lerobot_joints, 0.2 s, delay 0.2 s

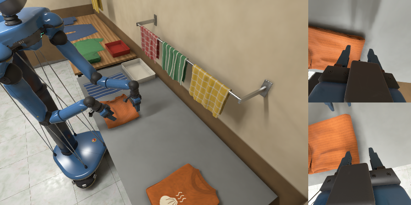R joints -23 0 115 6 -83 -15, 493 -18 148, 44 30 -85, 62 -79 4, 55. L joints -8 33 67 0 -100 51, 621 137 112, 0 0 -100, 68 -74 0, 55. Torso joints 737. Base. Camera 988 -800 1133, -16 70 -70, 98 22 -1
{"right_j1.pos": -22.7, "right_j2.pos": 0.1, "right_j3.pos": 114.7, "right_j4.pos": 6.1, "right_j5.pos": -83.3, "right_j6.pos": -15.1, "right_grip.pos": 58, "left_j1.pos": -8.2, "left_j2.pos": 32.9, "left_j3.pos": 67.2, "left_j4.pos": 0.0, "left_j5.pos": -100.3, "left_j6.pos": 50.8, "left_grip.pos": 58, "t1.pos": 736.5, "forward.pos": 0.0, "left.pos": 0.0, "turn_left.pos": 0.0}

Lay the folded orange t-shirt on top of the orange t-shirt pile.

{"right_j1.pos": -25.8, "right_j2.pos": 4.9, "right_j3.pos": 109.1, "right_j4.pos": 2.6, "right_j5.pos": -97.3, "right_j6.pos": -14.1, "right_grip.pos": 58, "left_j1.pos": -8.2, "left_j2.pos": 32.9, "left_j3.pos": 67.2, "left_j4.pos": 0.0, "left_j5.pos": -100.3, "left_j6.pos": 50.8, "left_grip.pos": 58, "t1.pos": 736.5, "forward.pos": 0.1, "left.pos": -0.1, "turn_left.pos": 0.0}
